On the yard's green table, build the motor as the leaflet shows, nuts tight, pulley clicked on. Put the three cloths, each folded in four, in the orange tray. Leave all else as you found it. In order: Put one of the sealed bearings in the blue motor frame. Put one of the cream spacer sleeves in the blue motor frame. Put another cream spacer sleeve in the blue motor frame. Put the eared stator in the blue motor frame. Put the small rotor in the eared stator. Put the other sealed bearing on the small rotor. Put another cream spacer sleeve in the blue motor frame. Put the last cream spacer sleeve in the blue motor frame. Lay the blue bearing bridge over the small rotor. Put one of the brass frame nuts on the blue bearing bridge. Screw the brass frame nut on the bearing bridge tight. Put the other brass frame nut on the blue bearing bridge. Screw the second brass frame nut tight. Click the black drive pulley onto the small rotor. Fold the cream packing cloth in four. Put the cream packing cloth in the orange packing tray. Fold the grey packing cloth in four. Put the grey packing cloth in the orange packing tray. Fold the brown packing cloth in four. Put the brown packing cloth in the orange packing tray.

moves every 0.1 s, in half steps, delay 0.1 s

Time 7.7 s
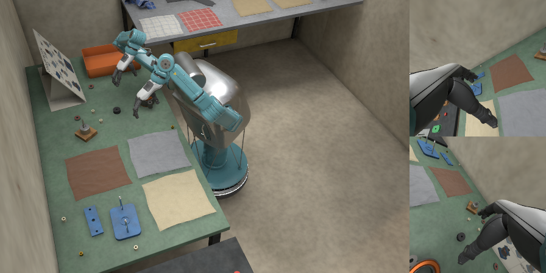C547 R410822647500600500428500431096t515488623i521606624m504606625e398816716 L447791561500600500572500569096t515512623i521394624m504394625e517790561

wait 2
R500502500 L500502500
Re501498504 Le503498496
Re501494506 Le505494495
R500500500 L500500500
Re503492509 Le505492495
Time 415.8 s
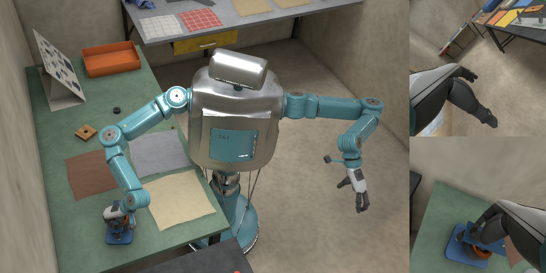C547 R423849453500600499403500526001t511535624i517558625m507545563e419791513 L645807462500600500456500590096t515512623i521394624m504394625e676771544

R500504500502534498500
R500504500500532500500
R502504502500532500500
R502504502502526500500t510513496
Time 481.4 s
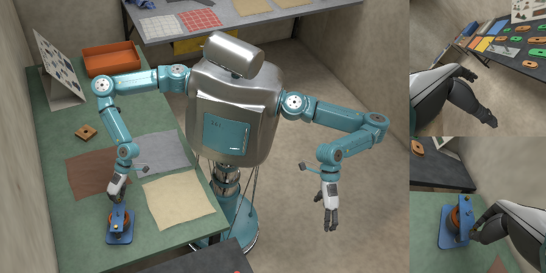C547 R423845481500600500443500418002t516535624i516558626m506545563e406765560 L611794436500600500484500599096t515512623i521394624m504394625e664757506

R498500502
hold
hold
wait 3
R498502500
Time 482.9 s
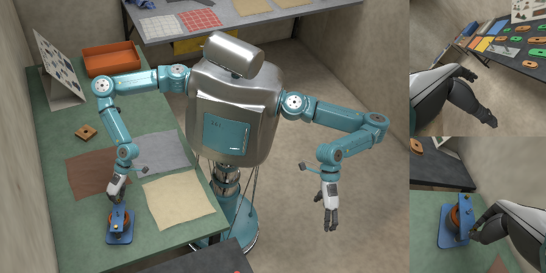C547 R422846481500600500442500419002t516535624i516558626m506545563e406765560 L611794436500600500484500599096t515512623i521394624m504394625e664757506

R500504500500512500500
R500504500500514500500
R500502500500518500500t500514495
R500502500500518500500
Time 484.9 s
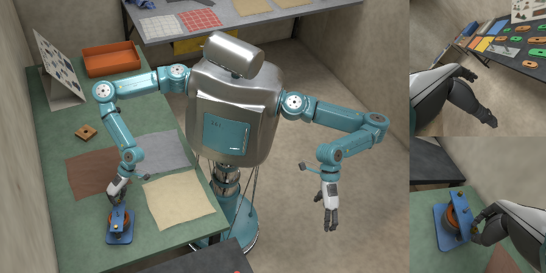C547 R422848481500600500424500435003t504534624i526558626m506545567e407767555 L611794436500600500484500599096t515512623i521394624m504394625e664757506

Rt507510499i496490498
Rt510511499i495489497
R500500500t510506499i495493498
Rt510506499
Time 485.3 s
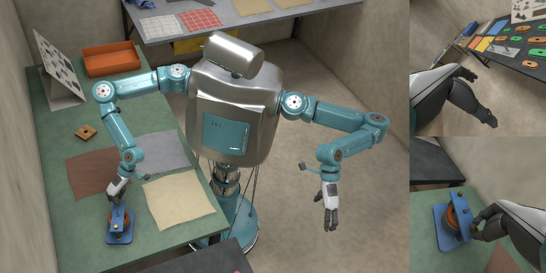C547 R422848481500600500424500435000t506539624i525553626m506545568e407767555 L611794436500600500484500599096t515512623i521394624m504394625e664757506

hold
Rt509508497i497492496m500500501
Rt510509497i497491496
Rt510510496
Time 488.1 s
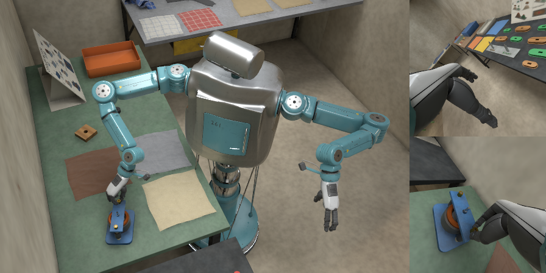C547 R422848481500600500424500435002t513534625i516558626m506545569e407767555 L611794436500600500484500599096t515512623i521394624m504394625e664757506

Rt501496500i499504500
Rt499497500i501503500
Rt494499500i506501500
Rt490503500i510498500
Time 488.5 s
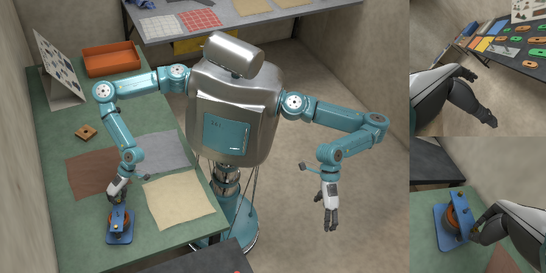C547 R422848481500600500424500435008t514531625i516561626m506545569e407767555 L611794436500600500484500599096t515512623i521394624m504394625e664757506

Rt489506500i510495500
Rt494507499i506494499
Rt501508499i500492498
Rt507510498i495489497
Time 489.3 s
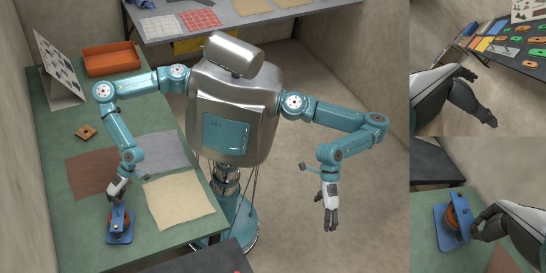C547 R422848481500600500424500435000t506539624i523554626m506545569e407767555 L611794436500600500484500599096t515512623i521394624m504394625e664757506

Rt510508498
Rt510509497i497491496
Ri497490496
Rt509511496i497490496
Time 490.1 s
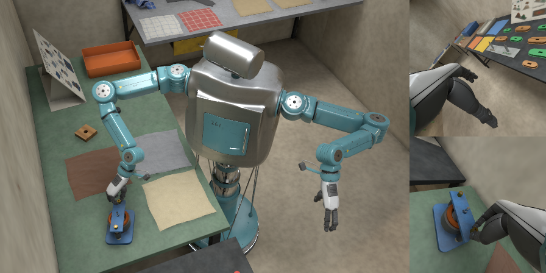C547 R422848481500600500424500435002t514534625i516558626m506545569e407767555 L611794436500600500484500599096t515512623i521394624m504394625e664757506

Rt501496499i500504499
Rt496498499i504502499
Rt491501500i508499500
Rt488505500i510496500
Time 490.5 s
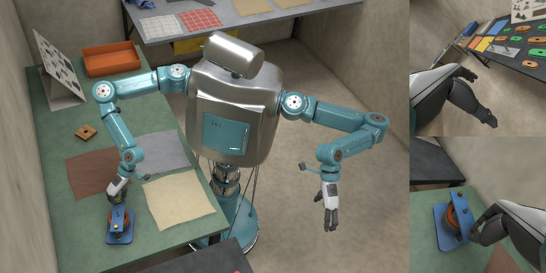C547 R422848481500600500424500435007t514531624i517561625m506545569e407767555 L611794436500600500484500599096t515512623i521394624m504394625e664757506

Rt491507500i508494500
Rt498508499i503493499
Rt505509499i497491498
Rt509511499i494488497
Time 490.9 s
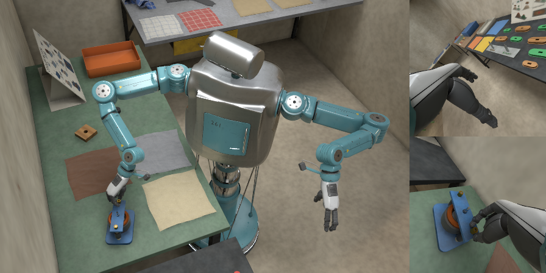C547 R422848481500600500424500435000t503537624i527556626m506545569e407767555 L611794436500600500484500599096t515512623i521394624m504394625e664757506

Rt510506500i495492498
Ri497493498
Rt510506498i497493497
Rt510508497i497492496
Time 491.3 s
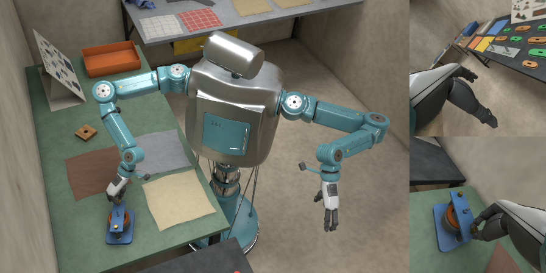C547 R422848481500600500424500435000t506538625i523554626m506545569e407767555 L611794436500600500484500599096t515512623i521394624m504394625e664757506

Ri496492496
Rt510510497
Ri497490496
Rt509511496
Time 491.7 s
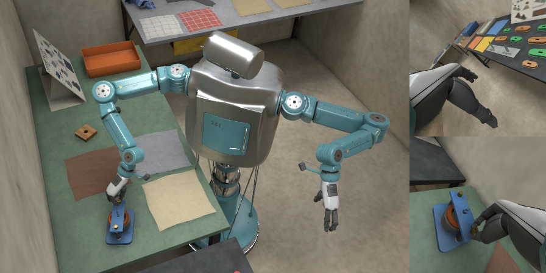C547 R422848481500600500424500435000t510536625i519557626m506545569e407767555 L611794436500600500484500599096t515512623i521394624m504394625e664757506

hold
Rt504500500i499501500
Rt503497500i499504500
Rt502496500i498504500
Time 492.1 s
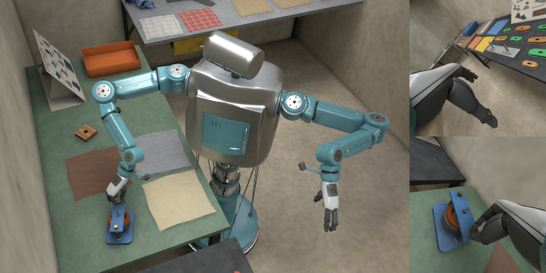C547 R422848481500600500424500435003t514534625i517559626m506545569e407767555 L611794436500600500484500599096t515512623i521394624m504394625e664757506

Rt498497499i501503499
Rt493499500i506500500
Rt489503500i510497500
Rt489506500i510494500
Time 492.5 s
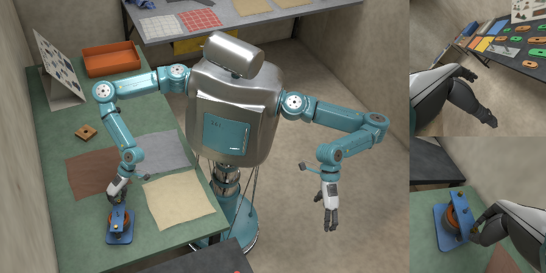C547 R422848481500600500424500435008t512531624i518562626m506545569e407767555 L611794436500600500484500599096t515512623i521394624m504394625e664757506

Rt495507499i505493499
Rt503509499i499492498
Rt509511498i495489497
Rt509510498i494489497
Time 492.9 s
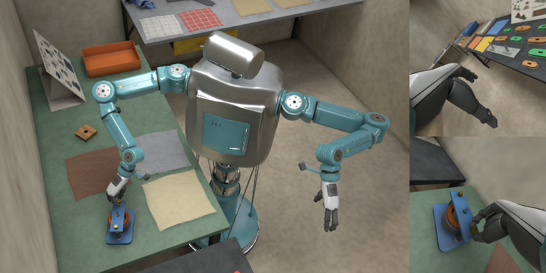C547 R422848481500600500424500435000t504538624i526554625m506545569e407767555 L611794436500600500484500599096t515512623i521394624m504394625e664757506

Rt510506499i496493498
hold
Ri497493497
Rt510508497
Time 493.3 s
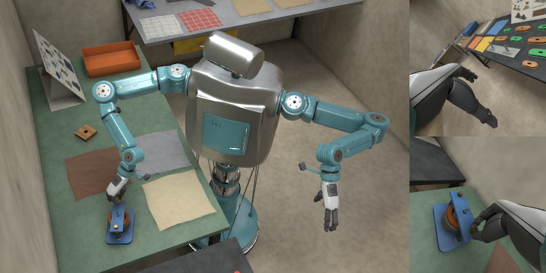C547 R422848481500600500424500435000t507537624i523554626m506545569e407767555 L611794436500600500484500599096t515512623i521394624m504394625e664757506

R500502500t509509497i496491496
Rt510510497
Rt509511496i497490496
Rt508512496
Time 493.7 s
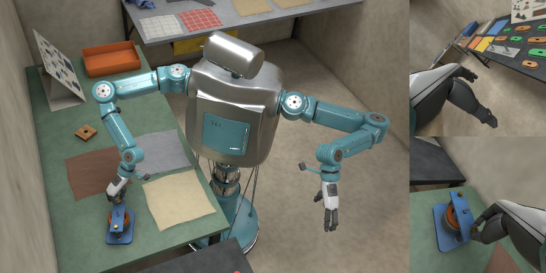C547 R422848481500600500424500435001t510535625i519556626m506545569e407767555 L611794436500600500484500599096t515512623i521394624m504394625e664757506

hold
Rt502498500i499502500
Rt501496500i499505500
Rt500496500i501504500
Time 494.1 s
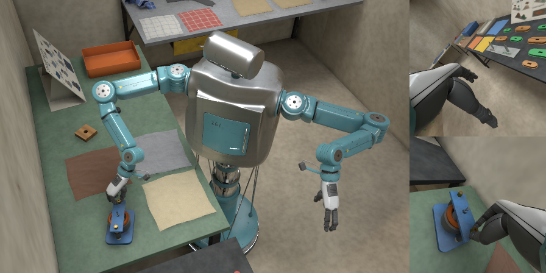C547 R422848481500600500424500435003t514534625i516558626m506545569e407767555 L611794436500600500484500599096t515512623i521394624m504394625e664757506

Rt495498500i505502500
R500500500t490502500i509498500
Rt488506500i510495500
Rt493507499i507494499
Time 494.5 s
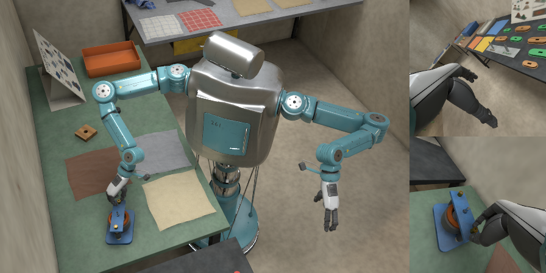C547 R422848481500600500424500435008t510531625i520561626m506545569e407768555 L611794436500600500484500599096t515512623i521394624m504394625e664757506

Rt500508499i501493499
Rt507510499i496490498
Rt509511499i494488497
Rt510506500i496493498
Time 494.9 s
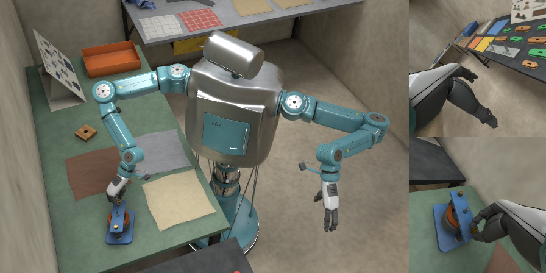C547 R422848481500600500424500435000t505539624i525554626m506545569e407768555 L611794436500600500484500599096t515512623i521394624m504394625e664757506

Rt510506499
Rt510507498i497493497
Rt510508497i497492496
Ri496491496
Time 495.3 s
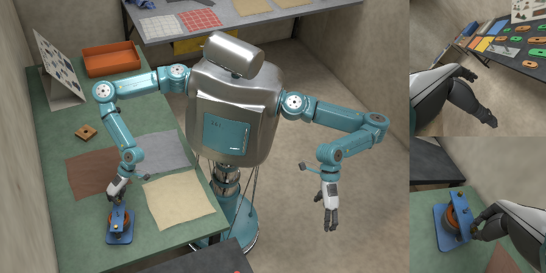C547 R422848481500600500424500435000t507537625i523555627m506545569e407767555 L611794436500600500484500599096t515512623i521394624m504394625e664757506

Rt509510497
Rt509511496i497490496
Rt509512496
hold
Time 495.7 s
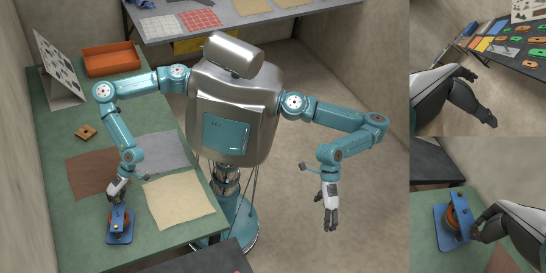C547 R422848481500600500424500435001t511535625i518557626m506545569e407768555 L611794436500600500484500599096t515512623i521394624m504394625e664757506

Rt503499500i498501500
Rt502496500i498504500
Rt502496499i499504499
Rt498497499i503502499
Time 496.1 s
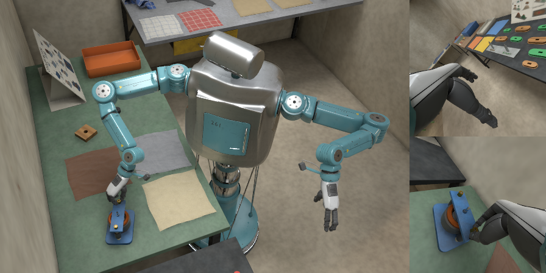C547 R422848481500600500424500435005t514533625i516560626m506545569e407768555 L611794436500600500484500599096t515512623i521394624m504394625e664757506

Rt492500500i507500500
Rt488504500i510497500
Rt490506500i509495500
Rt497508500i504493500
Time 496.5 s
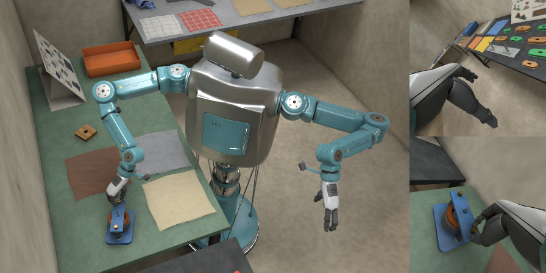C547 R422848481500600500424500435007t507531624i522560626m506545569e407768555 L611794436500600500484500599096t515512623i521394624m504394625e664757506

Rt504510499i498491498
Rt509511499i494488497
Rt510507499i495492497
Rt510506499i496493498
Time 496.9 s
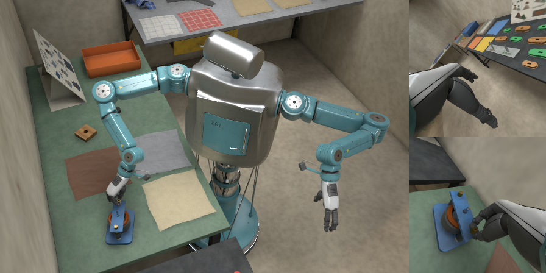C547 R422848481500600500424500435000t505539624i525553626m506545569e407768555 L611794436500600500484500599096t515512623i521394624m504394625e664757506

hold
Rt509508498i497492497
Rt509509497i497491496
Rt510510497i497491496
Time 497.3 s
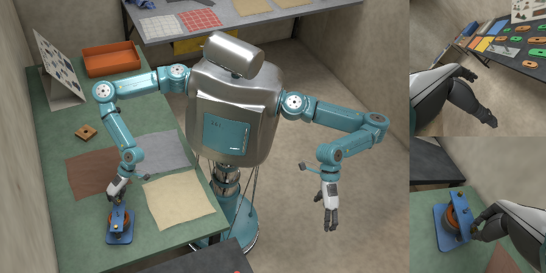C547 R422848481500600500424500435000t508537625i521556627m506545569e407767555 L611794436500600500484500599096t515512623i521394624m504394625e664757506

Rt509510496i497490496
Rt509511496
Rt508512496
Rt503500500i499500500
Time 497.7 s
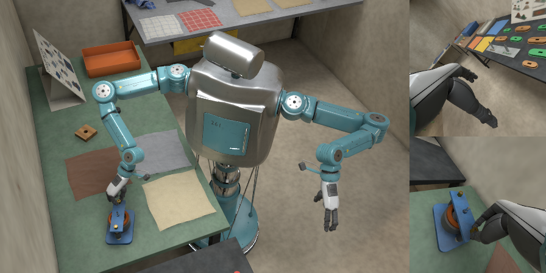C547 R422848481500600500424500435002t513534625i517557626m506545569e407768555 L611794436500600500484500599096t515512623i521394624m504394625e664757506

Rt502498500i499503500
Rt502496499i499504499
Rt499497499i501503499
Rt494499500i505501500
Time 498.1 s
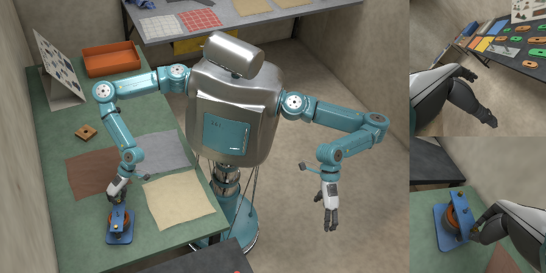C547 R422848481500600500424500435006t515532624i516560626m506545569e407768555 L611794436500600500484500599096t515512623i521394624m504394625e664757506

Rt489503500i509498500
Rt489506500i510495500
Rt494507500i506494500
Rt501508500i500492499
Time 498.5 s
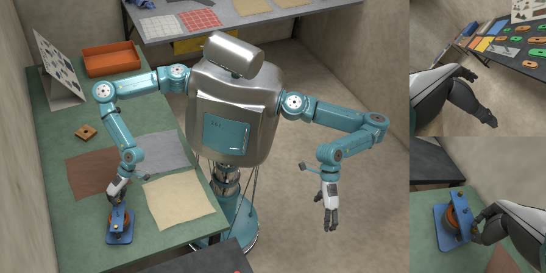C547 R422848481500600500424500435004t505533624i524559626m506545569e407768555 L611794436500600500484500599096t515512623i521394624m504394625e664757506

Rt508510499i496489497
Rt510511498i495488496
Rt510506499i496493498
hold
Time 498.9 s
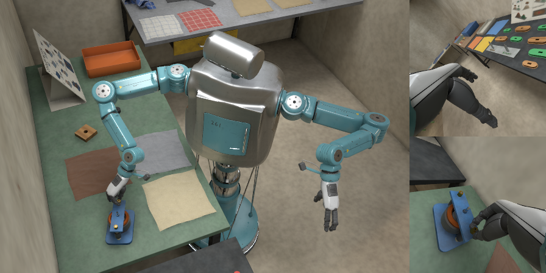C547 R422848481500600500424500435000t505539624i525553626m506545569e407768555 L611794436500600500484500599096t515512623i521394624m504394625e664757506

Rt510506498i496493497
Rt509508497i496492496
Rt510509497i496491496
hold
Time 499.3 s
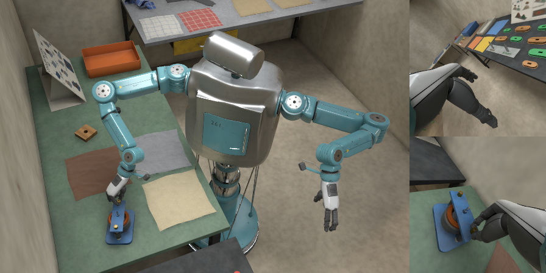C547 R422848481500600500424500435000t508536625i521556626m506545569e407767555 L611794436500600500484500599096t515512623i521394624m504394625e664757506

Rt509511496i498490496
Rt508512496i499489496
hold
Rt503499500i499502500
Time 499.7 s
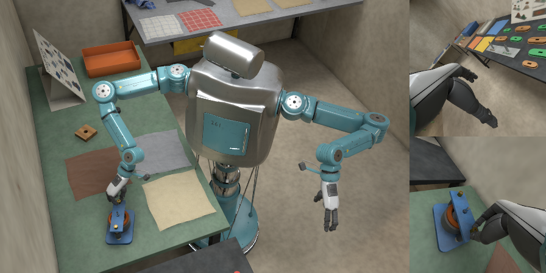C547 R422848481500600500424500435002t513535625i517557626m506545569e407768555 L611794436500600500484500599096t515512623i521394624m504394625e664757506

Rt502496500i499505500
Rt501496499
Rt496498499i503502499
Rt491501500i508499500
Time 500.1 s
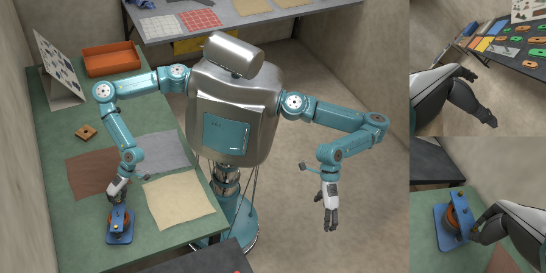C547 R422848481500600500424500435007t515531625i516561626m506545569e407768555 L611794436500600500484500599096t515512623i521394624m504394625e664757506

Rt488505500i510496500
Rt491507500i508494500
Rt498508500i502493499
Rt506510499i497490498
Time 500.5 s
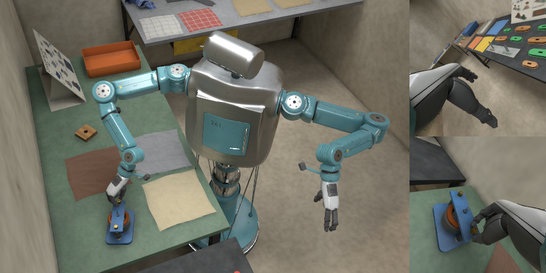C547 R422848481500600500424500435002t503534624i526558626m506545569e407768555 L611794436500600500484500599096t515512623i521394624m504394625e664757506

Rt510511498i495488497
Rt511506499i496492498
hold
R500502500i496493497
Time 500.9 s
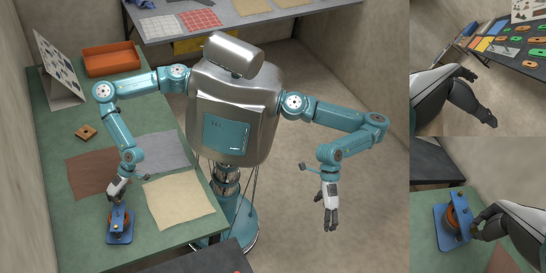C547 R422848481500600500424500435000t506539624i524554626m506545569e407767555 L611794436500600500484500599096t515512623i521394624m504394625e664757506

Rt509508498i496492496
Rt510509497
Ri497491496
Rt510510496i497490496
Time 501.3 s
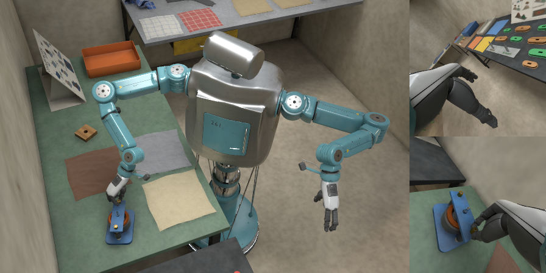C547 R422848481500600500424500435000t509536625i520556626m506545569e407768555 L611794436500600500484500599096t515512623i521394624m504394625e664757506

Rt509511496
Rt508512496
Rt503500500i499501500
Rt502497500i499504500
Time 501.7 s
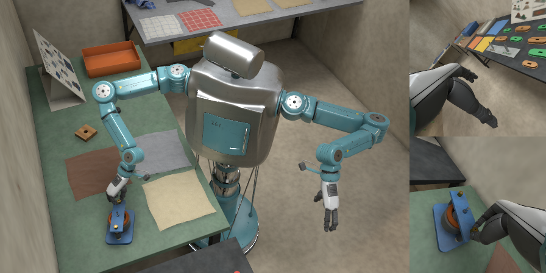C547 R422848481500600500424500435002t513534625i516558626m506545569e407768555 L611794436500600500484500599096t515512623i521394624m504394625e664757506

Rt502496500i500504500
Rt498497499i502503499
Rt493500500i507500500
Rt489504500i510497500
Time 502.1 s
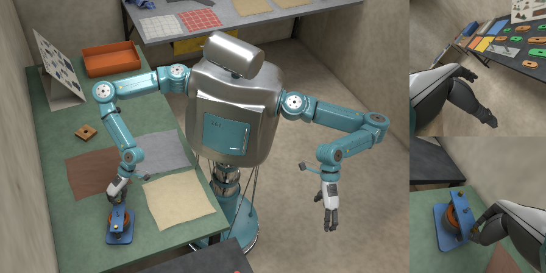C547 R422848481500600500424500435008t514531624i517561626m506545569e407768555 L611794436500600500484500599096t515512623i521394624m504394625e664757506

Rt489506500i509494500
Rt495507499i504493499
Rt503509499i499492498
Rt509511498i495489497
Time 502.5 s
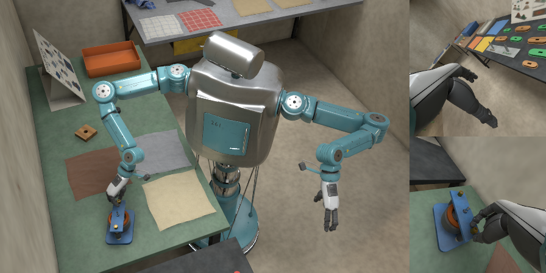C547 R422848481500600500424500435000t503537624i526555625m506545569e407768554 L611794436500600500484500599096t515512623i521394624m504394625e664757506

Rt509510498i495489497
Rt510506499i496493498
hold
Ri497493497
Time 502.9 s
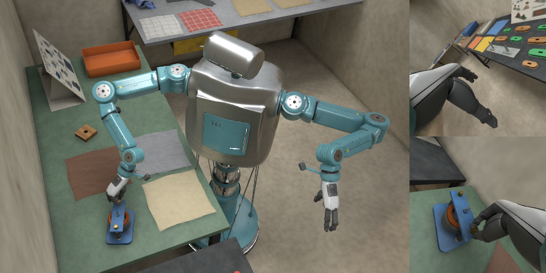C547 R422848481500600500424500435000t506539624i524554626m506545569e407768555 L611794436500600500484500599096t515512623i521394624m504394625e664757506

Rt510508498i497492497
Rt510509497i496491496
hold
Rt510511496i497490496
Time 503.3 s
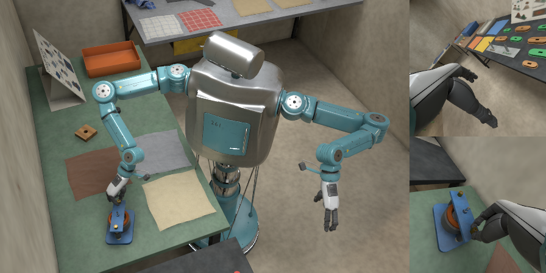C547 R422848481500600500424500435000t509536625i521556626m506545569e407768555 L611794436500600500484500599096t515512623i521394624m504394625e664757506

hold
hold
Rt503498500i499502500
Rt502496500i499505500
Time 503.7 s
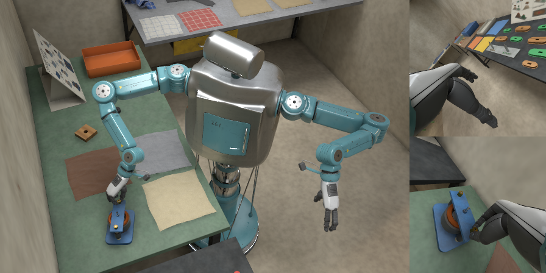C547 R422848481500600500424500435002t514534625i516558626m506545569e407768555 L611794436500600500484500599096t515512623i521394624m504394625e664757506

Rt500496499i500504499
Rt495498499i505502499
Rt490502500i509498500
Rt488505500i510495500
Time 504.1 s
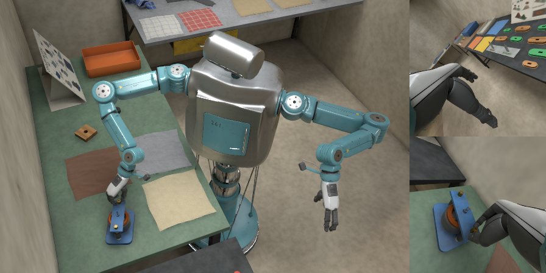C547 R422848481500600500424500435008t514531624i517561625m506545569e407768555 L611794436500600500484500599096t515512623i521394624m504394625e664757506

Rt492507500i507494500
Rt499508499i501493499
Rt507510499i496490498
Rt510511499i494488497
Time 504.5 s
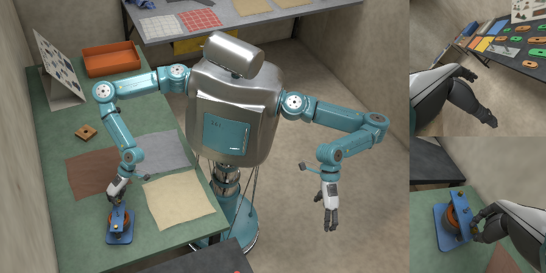C547 R422848481500600500424500435000t503537624i527555626m506545569e407768555 L611794436500600500484500599096t515512623i521394624m504394625e664757506

Rt510506500i496493498
Rt510506499
Ri497493497
Rt510508497i497492496
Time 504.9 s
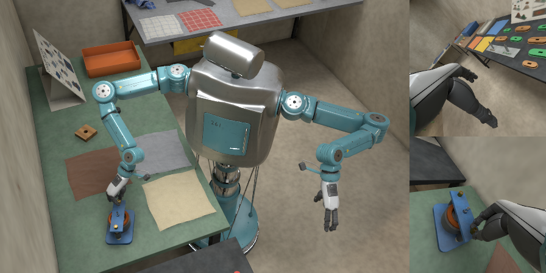C547 R422848481500600500424500435000t507538625i523554626m506545569e407768555 L611794436500600500484500599096t515512623i521394624m504394625e664757506

Ri496491496
Rt510510497
Rt509511496i497490496
Rt509512496
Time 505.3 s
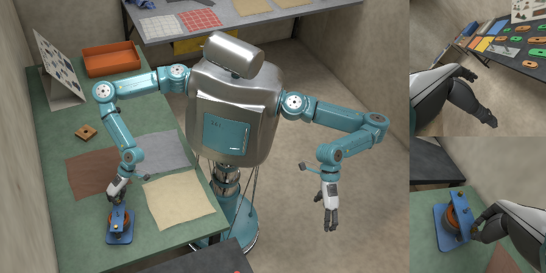C547 R422848481500600500424500435001t510535625i519557626m506545569e407768555 L611794436500600500484500599096t515512623i521394624m504394625e664757506

hold
Rt503499500i499501500
Rt502496500i499504500
Rt501496499
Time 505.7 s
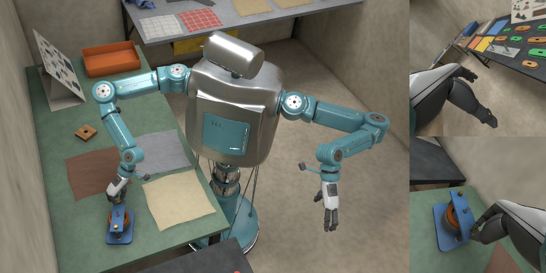C547 R422848481500600500424500435003t514534625i516558626m506545569e407768555 L611794436500600500484500599096t515512623i521394624m504394625e664757506

Rt497497499i503502499
Rt492500500i507500500
Rt488504500i510497500
Rt490506500i509495500
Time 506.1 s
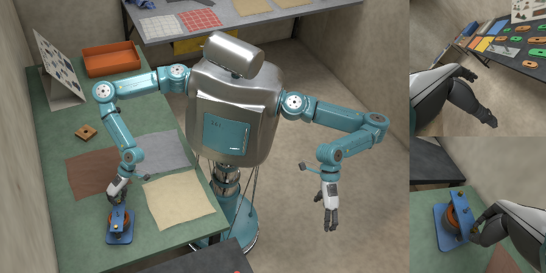C547 R422848481500600500424500435008t510531624i520561626m506545569e407768555 L611794436500600500484500599096t515512623i521394624m504394625e664757506

Rt497508499i504493499
Rt504510499i498491498
Rt509511499i494488497
Rt510507500i495492498
